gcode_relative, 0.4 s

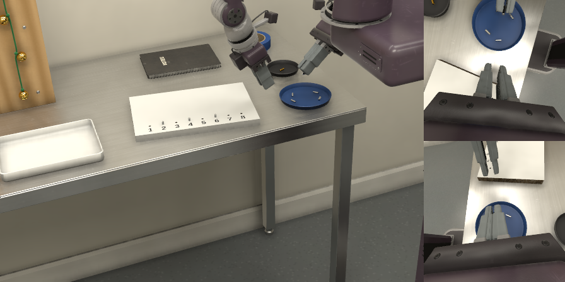R 400 119 90, -10 76 -64, 99 13 -1, 4. L 389 233 85, 7 -41 -91, -100 -7 -4, 14. Camera -1006 836 855, 81 -27 -52, -34 -94 -6

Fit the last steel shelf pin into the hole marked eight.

T1 G91 G1 X0.1 Y0.5 Z0.1 A0.0 B0.0 C0.0 S4.6
T2 G91 G1 X2.1 Y-40.5 Z-5.4 A-16.0 B0.2 C1.6 S13.7
